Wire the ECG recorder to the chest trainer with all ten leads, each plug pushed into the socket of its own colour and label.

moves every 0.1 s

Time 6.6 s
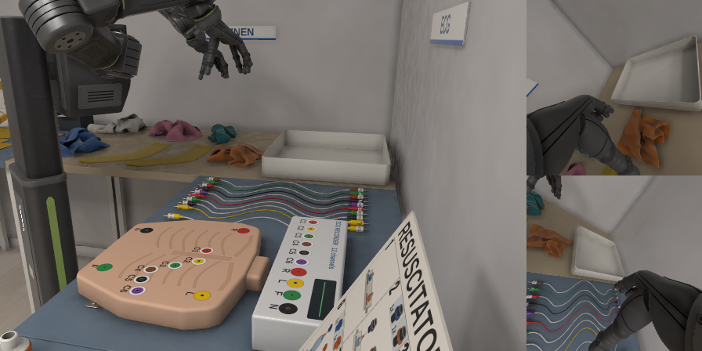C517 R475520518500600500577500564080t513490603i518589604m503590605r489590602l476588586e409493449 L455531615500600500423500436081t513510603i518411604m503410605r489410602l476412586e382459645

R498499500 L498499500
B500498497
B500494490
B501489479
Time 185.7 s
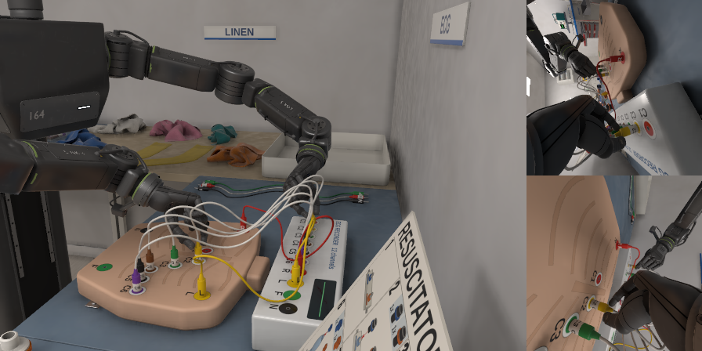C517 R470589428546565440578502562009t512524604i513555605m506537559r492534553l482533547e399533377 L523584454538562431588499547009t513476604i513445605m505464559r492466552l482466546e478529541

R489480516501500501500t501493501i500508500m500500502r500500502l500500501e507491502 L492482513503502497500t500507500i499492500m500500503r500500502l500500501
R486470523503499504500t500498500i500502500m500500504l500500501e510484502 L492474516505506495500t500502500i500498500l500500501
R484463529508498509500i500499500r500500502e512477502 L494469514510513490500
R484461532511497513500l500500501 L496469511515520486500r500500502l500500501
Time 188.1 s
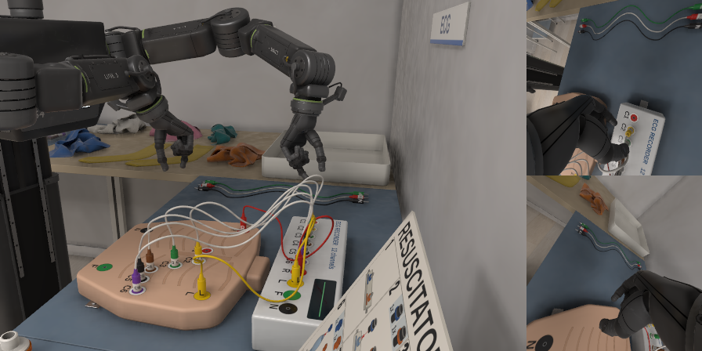C517 R452565470504599484565510576019t512517604i513562605m506537562r492534555l482532550e415516387 L525565461535581453564443449020t513483604i513438605m505464562r492466555l482467550e479498524

hold
hold
B500501501
B503508507
B507521519
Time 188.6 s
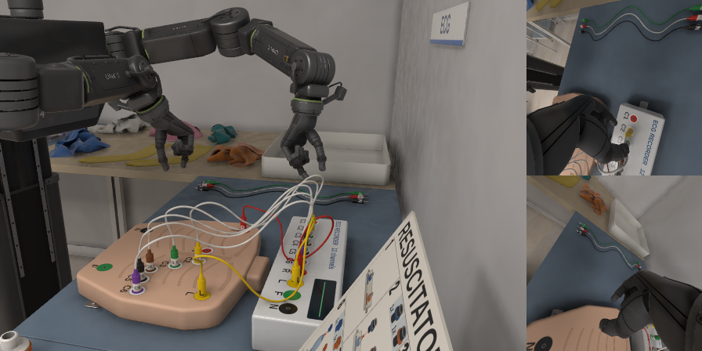C517 R452565471504599485564509576019t512517604i513562605m506537562r492534555l482532550e417516388 L525565463535581453565443449020t513483604i513438605m505464562r492466555l482467550e480498526

B511535532
B513546542
B515552549
R499500502500500500500 B516554551
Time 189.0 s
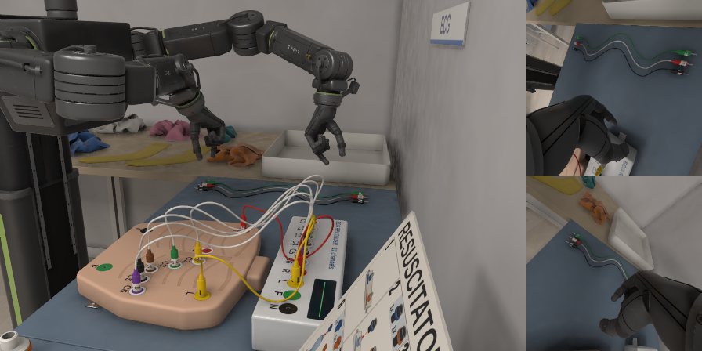C517 R468565497505599485554510583019t512517604i513562605m506537562r492534555l482532550e442516410 L541565498540581458570443458020t513483604i513438605m505464562r492466555l482467550e488498554

B515551548
B513543540
B510532530
B505518517
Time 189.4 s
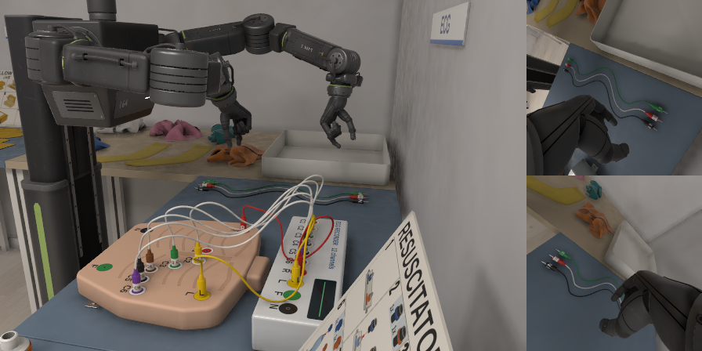C517 R480565526507599486543510590019t512517604i513562605m506537562r492534555l482532550e464517434 L553565535545581463575443467020t513483604i513438605m505464562r492466555l482467550e492497584

hold
L496498496501500500500
L497498497
hold
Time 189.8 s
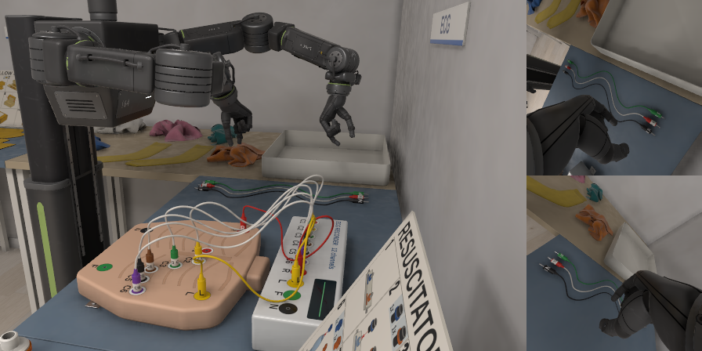C517 R479565526508599487543509590019t512517604i513562605m506537562r492534555l482532550e465517436 L552565536546581464575443467020t513483604i513438605m505464562r492466555l482467550e492497586

hold
hold
hold
hold
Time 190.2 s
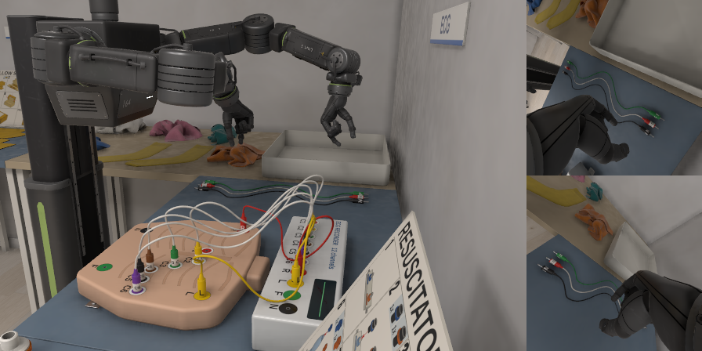C517 R480565527507599486543510590019t512517604i513562605m506537562r492534555l482532550e466517437 L553565537545581464576443467020t513483604i513438605m505464562r492466555l482467550e492498586

R498499499
hold
hold
R500500503501499502500 L502500500502503499500
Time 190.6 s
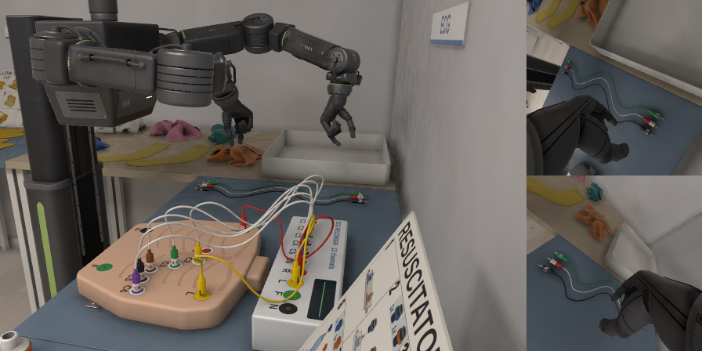C517 R480565527507599486543509590019t512517604i513562605m506537562r492534555l482532550e466517437 L553565537545581464576443467020t513483604i513438605m505464562r492466555l482467550e492498586

R499500507502499505500 L504501499506506497500
R493502516505498510500 L506504499512513493500
R486504524507497515500 L506506499518519490500
R481507530509496518500 L505508499522523487500
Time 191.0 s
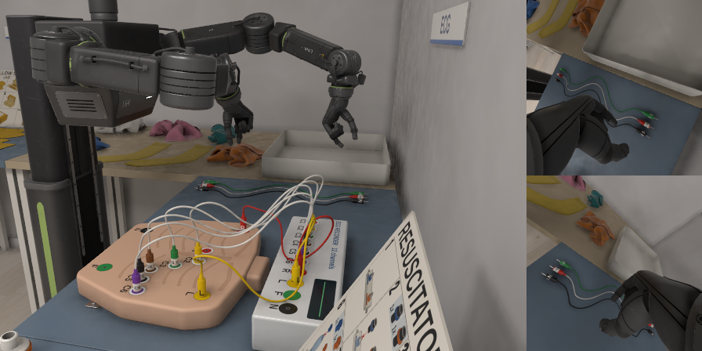C517 R478566531498599490540510591019t512517604i513562605m506537562r492534555l482532550e467519439 L555566537546582467568443453020t513483604i513438605m505464562r492466555l482467550e493497582

R478510533510495520500 L504511500524525486500
R478514534511495521500 L504514500525526485500
R478518534511495521500 L503517499526527485500
R480522532511496521500 L503521499526527486500
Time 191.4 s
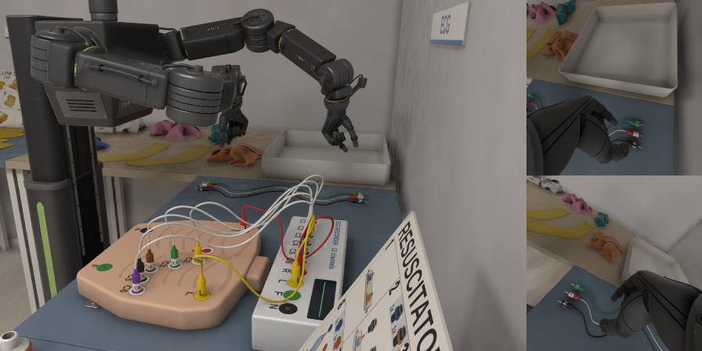C517 R471570542476597500533508594019t512517604i513562605m506537562r492534555l482532550e468527446 L557571537551583476541452422020t513483604i513438605m505464562r492466555l482467550e493496575

R481526530511496521500 L503524499526527486500e502512478
R483531527511496521500 L503529500526527486500e503522484
R484535525510496520500 L502533500525526485500e504532490
R487539521510496519500 L501537499524526485500e504538490
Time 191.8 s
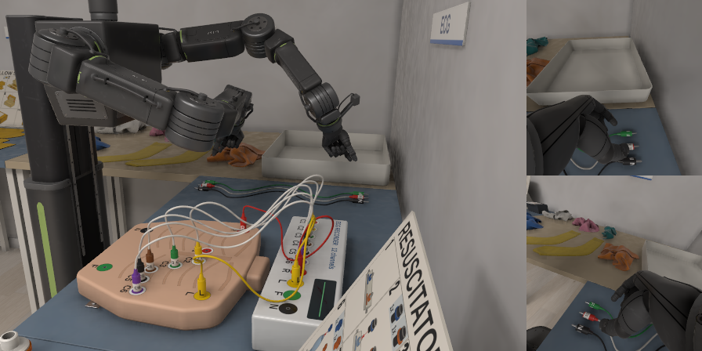C517 R465579552453588509526505596019t512517604i513562605m506537562r492534555l482532550e466540452 L558580538557581484509475404020t513483604i513438605m505464562r492466555l482467550e494501569

R488542518509496518500 L500539499522524486500e503542493
R492542512508497515500e486530513 L500539499518519489500e501543494
R494539508505498510500e484530514 L499537499513513492500e499542495
R497531504503499505500e487523510 L499530500e498534496
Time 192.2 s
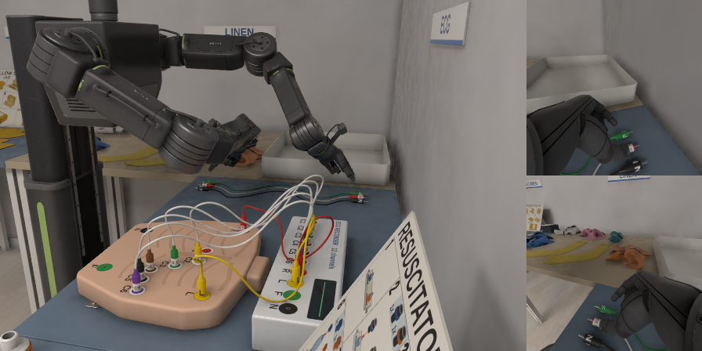C517 R461592556438577514522501598019t512517604i513562605m506537562r492534555l482532550e461551458 L559592537563576487484497401020t513483604i513438605m505464562r492466555l482467550e494513568

R497523502e490517507 L498523500
R498513500 L498513500501501499500
hold
hold
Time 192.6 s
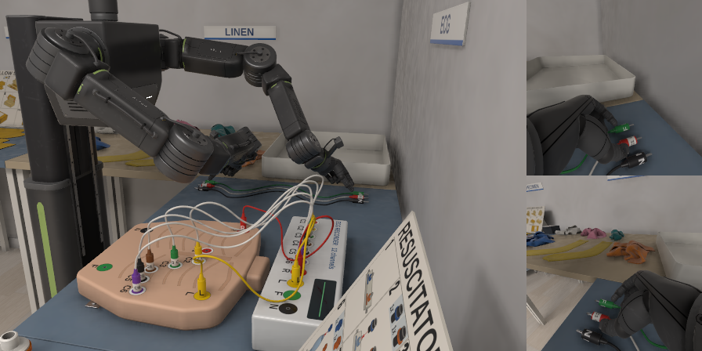C517 R461598557436576514521500598019t512517604i513562605m506537562r492534555l482532550e459556459 L559598537564575488481500402020t513483604i513438605m505464562r492466555l482467550e494519567

hold
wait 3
L500499501
hold
hold
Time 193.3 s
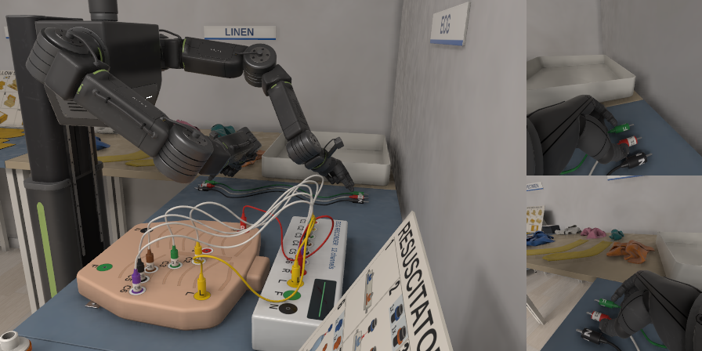C517 R461598557436576514522500598019t512517604i513562605m506537562r492534555l482532550e459556459 L559598538564575488481500402020t513483604i513438605m505464562r492466555l482467550e494519567

hold
R499500500
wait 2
R494509501500499500500t500505500i500495500 L503509498500502500500t500496500i500505500e498513498
R491518502500498501500 L507518497500503500500e496524497
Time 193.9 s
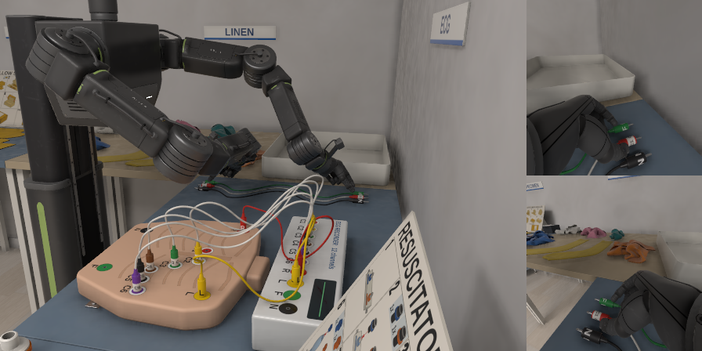C517 R460600557436576514521500598016t512519604i513560605m506537562r492534555l482532550e458556460 L560600537564576487480500402017t513481604i513440605m505464562r492466555l482467550e494520567

R491522502t500505500 L507522498e495527496
R494520501t500504500i500495500 L504518500t500497500i500505500
R496513500t500504500i500495500 L501511500t500497500i500505500
Rt500504500i500495500
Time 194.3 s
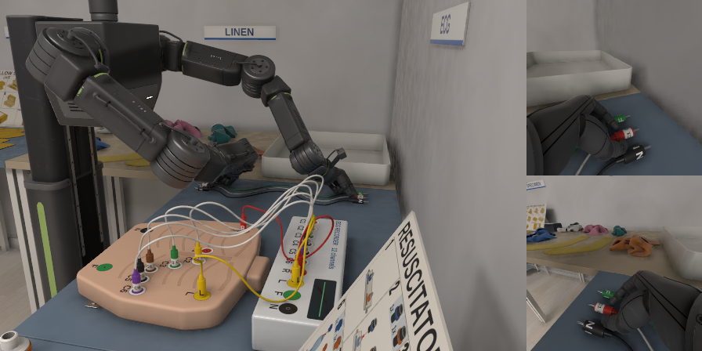C517 R458606558435575513520500598008t513524605i513554605m506537562r492534555l482532550e456559461 L562605537564576486479500402010t513478604i513446605m505464562r492466555l482467550e492527566

Rt500504500i500495500 Lt500497500i500505500
Rt499504500i500495500 Lt499497500i500505500
Rt499505500i501495500 Lt499497500i500505500
Rt499505500i501494500 Lt499496500i500506500
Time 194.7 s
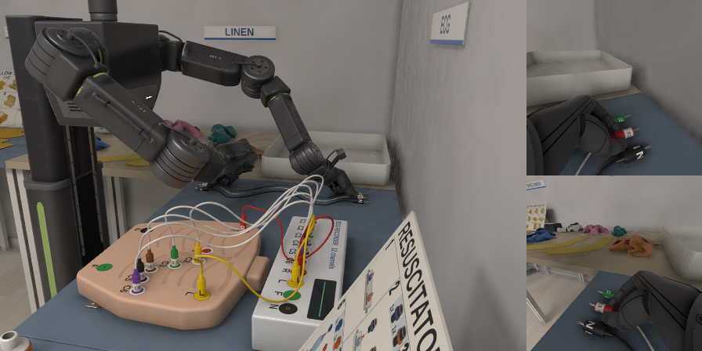C517 R458606558435575513520500598003t514527605i513550606m506537562r492534555l482532550e456560462 L562605537564575486479500402005t513475604i513451606m505464562r492466555l482467550e492527566

Rt499504499i500496499 Li500506500
Rt500511496i502488495m500500498r500500499l500501498 Lt500498500
Rt500519492i503481491m500500497r500500497l501500498 Lt500493498i501509496l500500499
Rt501521491i504479490 Lt501485495i503515493m500500498r500500497l501500498
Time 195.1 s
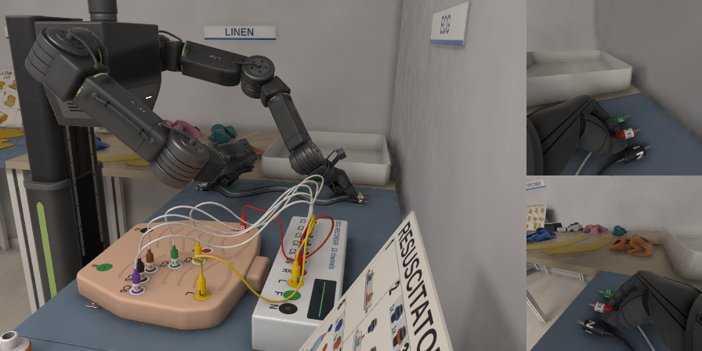C517 R458606557435575513520500598001t514529604i516548605m506537560r492534554l482533549e456560462 L562605537564575486479500402003t513474604i513454606m505464562r492466555l482467550e492527566

Rt500519493i502482493m500500497l501500498 Lt501481493i503518491m500500497
Rt500517494i500484493m500500497r500500498l501500498 Lt501484495i503515493l501500498
R500500500t500515494i502485494r500500498 L499500500t500486496i501514494m500500497r500500498l501500498
R500499500t500515495i502486495m500500497r500500498l500500498 L499498500t501487496i499513494m500500497r500500498
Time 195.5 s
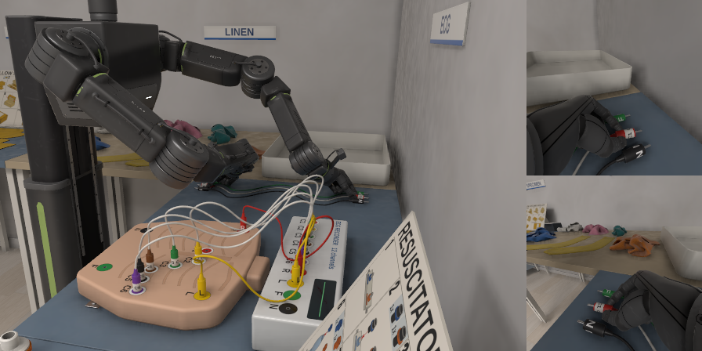C517 R458606557435575513520500598001t514529604i514548606m506537557r492534551l483533547e456560462 L562605537564575486479500402002t514473604i514454605m505464558r492466552l483467547e492527566

R499494500t500514495r500500498l500500498 L499495500t501488496r500500498l500500498
R499489499i502487495m500500497r500500498 L499489501t501490497i502510496m500500497r500500498l500500498
R498478493500500499500t501511497i502489496r500500498l500500498 L500479502t500494498i501506498r500500498
R497467482t501507498i501493497r500501498 L501467503499499500500t501495499i501504499r500499498l500499499
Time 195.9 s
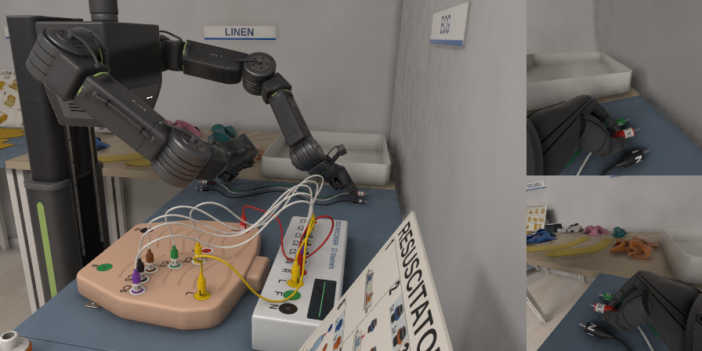C517 R458602557435575513520500598001t513528605i513548606m506537554r492534549l482533544e457558460 L562602537564576486479500402003t513474604i514453605m505464555r492466550l482467545e493525567

R499462465498501495500t501506498i501494498m500501499r500501499l500501499 L499461503495494504500m500499499
R502465446495502488500t501508498i501493498m500501500e503467443 L495460501488487509500m500499500
R505472430492503481500t501509497i502491497r500501500l500501500 L491464497483480514500i500506498l500499500e503475508
R506480421491504478500t501510497i502490496r500501499 L486470491479476517500t501493498i501507497r500499500e502474500
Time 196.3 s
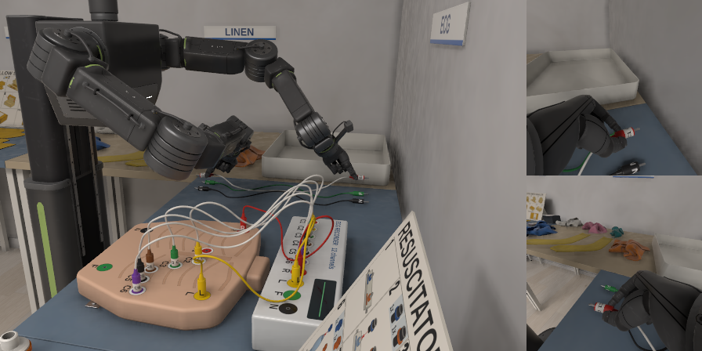C517 R460592539447584510523502597002t514528604i514549606m506538554r492535548l482534544e458549444 L560590538559580485494486401004t514474604i513453606m505463555r492465549l482466544e494516572

R506486417490504476500t501511497i502488496m500500499l500501499 L483476485478474518500t500492498i501509497r500499499
R505489416490504476500t501513496 L480480479477473519500t501491497m500500499l500499499
R505491416489504476500r499501499 L478483474476473519500t501490497i502510496m500500498
R505492416489504476500i502488495 L476485469476473519500t501489496i502512495r499499499
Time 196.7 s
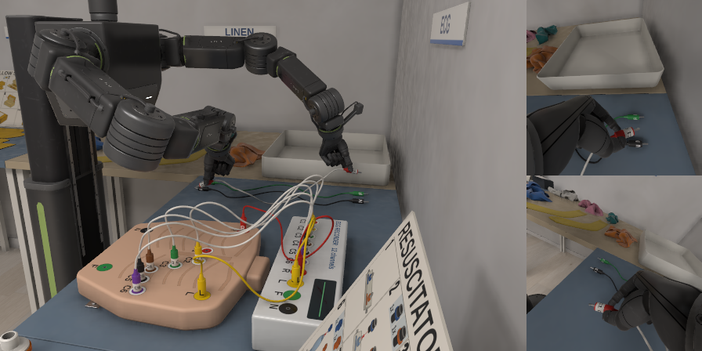C517 R463588512472596503529505596001t514529604i513549606m506538553r491536547l482535543e449538421 L554584531547586479528463411003t514474604i514453605m505463554r492464548l482465544e494511571

R505492417488504475500t501512496i502487495 L475486465476473519500l500500499
R504492417488504475500 L474487461476473520500i502511496
R504491418488504475500e431470456 L473487457475472520500r500500499e497486478
R504491420489505475500e428470464 L472488454475472520500
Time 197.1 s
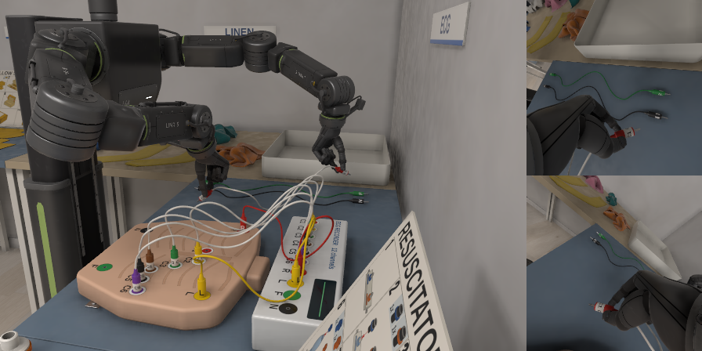C517 R467586485500600492536507593001t514529604i513549605m506538553r491536547l482535543e429529403 L546580517537588469561452437003t514473604i514453605m505463553r491464547l482465543e494510567

R504490424489505476500 L473487452475472519500
R503489428489505476500 L474488451476472519500
R503489433488504476500 L475488449476472519500
R502488437488504476500 L475489448476473520500
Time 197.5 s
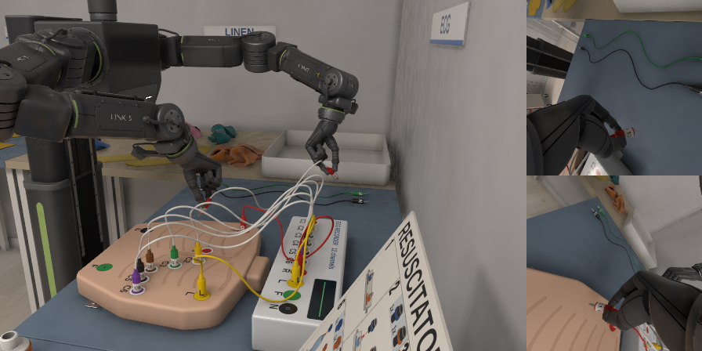C517 R469583461526595481542507590001t514529604i513549605m506538553r491536547l482535543e405521394 L538576501531584456585454472003t514473604i514453606m505463553r491464547l482465543e494510563

R502488442489504477500 L475489447475473520500
R502487447489505477500t502510497i502490497 L477490447475472519500
R502488453490505477500t501509497i501491497 L478491447475472519500
R501489460490504477500t501510497i501489496 L480493448475472519500
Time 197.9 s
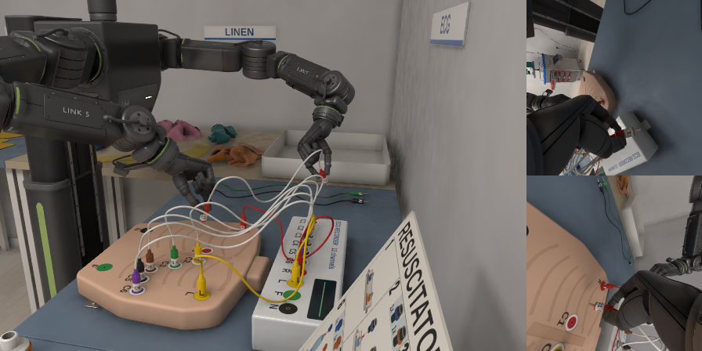C517 R471578444548582469549504587002t514529604i513549606m506538553r491536547l482535543e387514394 L531573482530577443595471510003t514473604i514453606m505463553r491464547l482465543e494515563

R500492469490504479500t501509497i501490496 L481497449475472519500
R500497479491503481500t501510497i502489496 L483500452476473519500
R499506490493502486500t501507498i501493498 L485508459480477516500
R497517500496501491500t501506498i501495498m500500501r500500501l500500501 L488518468485483512500
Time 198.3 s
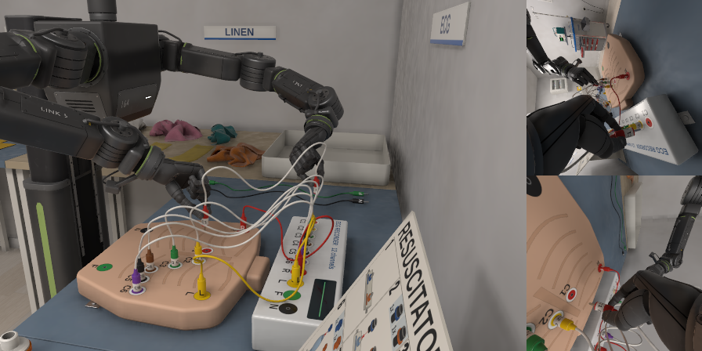C517 R472578436562568461552502585002t514528605i513549606m506538553r491536547l482535543e379512395 L526573467533568434591496541003t514473604i514453606m505463553r491464547l482465543e493524563

R497523505m500500502r500499502 L491524478490490507500
R497522506t500506498i501494498l501499502 L494524488
R498516505m500499502 L496517495t502491498i501510496
Rr500500501 L497510499499499500500t502495499i500506498
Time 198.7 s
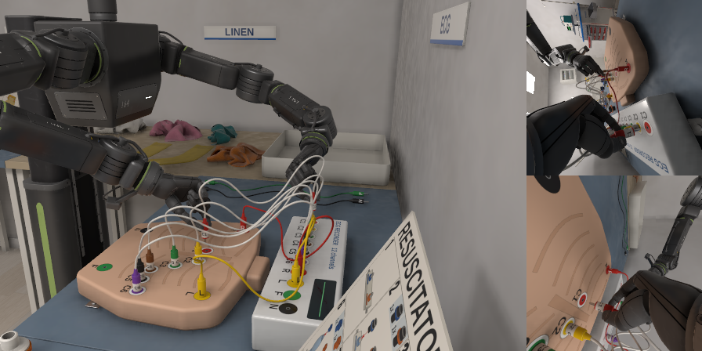C517 R471585438563566460553501585002t514529604i513550605m506537555r491535549l482534545e383515395 L524580462534565432588502547003t514474604i514453605m505463553r491464547l482465543e491531560

Rt500505499 Lt502496499i500505498m500500501r500500501l501500501
Lt501495499m500500502r500501502l501501502
Lt500495499
Lm500500502
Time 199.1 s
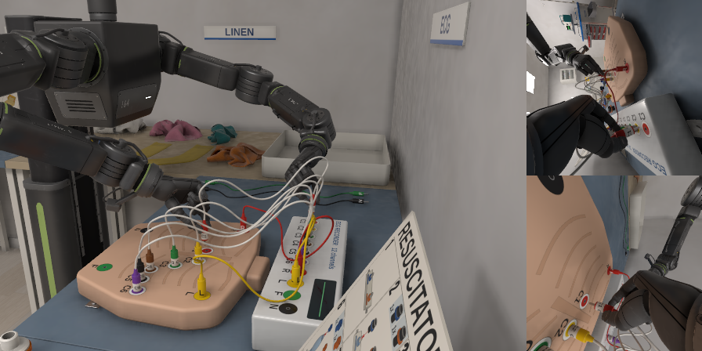C517 R471585438563566460553501585002t514528605i513549605m506537556r491535550l482534545e384515395 L524581462535565432588502547004t515474604i514453605m505463555r491465549l482466544e490532560

hold
hold
R500499502 L500499502
hold
R500499502
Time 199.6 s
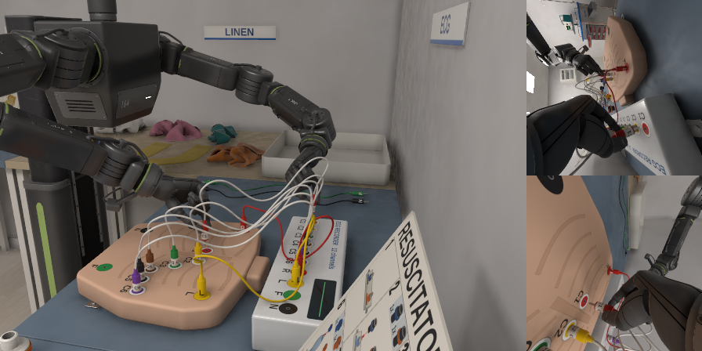C517 R471585438563566460553501585002t514528605i513549605m506537556r491535550l482534545e384515395 L524581462535565432588502547004t515474604i514453605m505463556r491465549l482466545e490532560

L499499502
hold
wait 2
R500502502499500500500 L499500501501500498500
R501504502 L499501501501500496500
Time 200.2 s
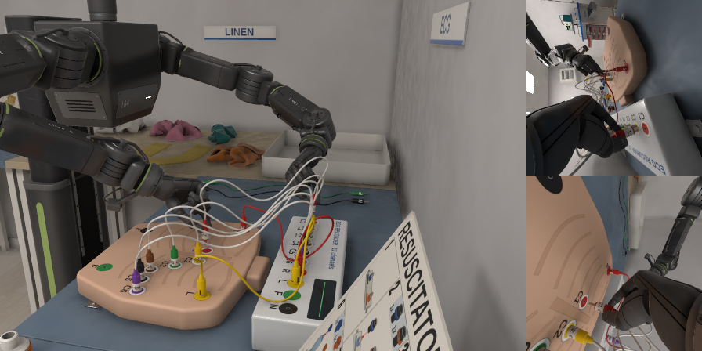C517 R471585438563566460553501585002t514528605i513549605m506537556r491535550l482534545e384515395 L524581462535565432588502547004t515474604i514453605m505463556r491465549l482466545e490532560

L499502501502500494500t499495499r500500501l500500501
R500502501 L499502501502500493500
R499502501 L499503501
R499503501 L499503501
